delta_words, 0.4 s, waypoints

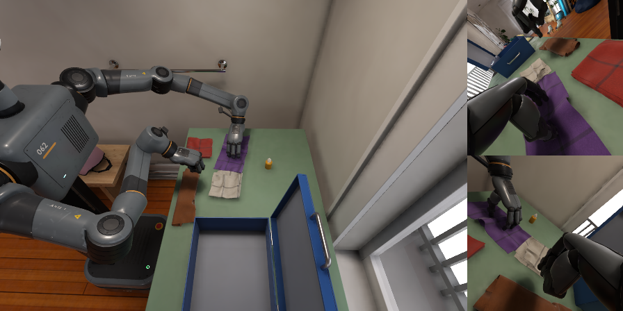R -161 721 552, 13 99 -2, 99 -13 -8, 0, tips 24 44 81, 24 48 124, 6 44 75, -13 40 67. L -20 805 729, 1 100 -2, 17 2 99, 54, tips 17 -11 124, 27 -82 125, 6 -82 125, -16 -82 121. Base. Camera 825, -2 76 65, 100 2 0

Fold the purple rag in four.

R right 0 tipaway 0t500501500i500500500m500500500r500500500 L down 7 near 1t500500500i500500500m500500500r500500500
